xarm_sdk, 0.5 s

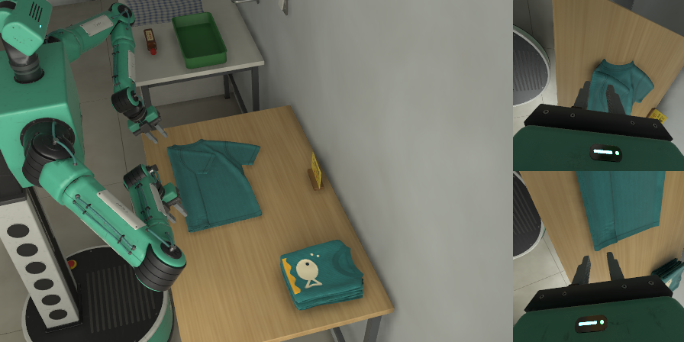R 373 -191 83, 44 0 -90, 90 -1 44, 32. L 375 205 85, 44 0 -90, 90 0 44, 32. Base. Camera 319 -1431 1438, 18 70 -69, 96 -27 -3
right.set_servo_cartesian([373.2, -190.9, 82.8, 153.8, -0.2, 89.4])
right.set_gripper_position(249)
left.set_servo_cartesian([375.2, 205.0, 84.9, 153.8, -0.1, 89.8])
left.set_gripper_position(244)
base.move(0.0, 0.0, 0.0)

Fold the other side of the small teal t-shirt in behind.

right.set_servo_cartesian([407.8, -190.5, 86.7, 158.3, -0.1, 89.4])
left.set_servo_cartesian([419.3, 195.2, 86.2, 157.9, -0.1, 89.8])
base.move(0.0, -0.1, 0.0)
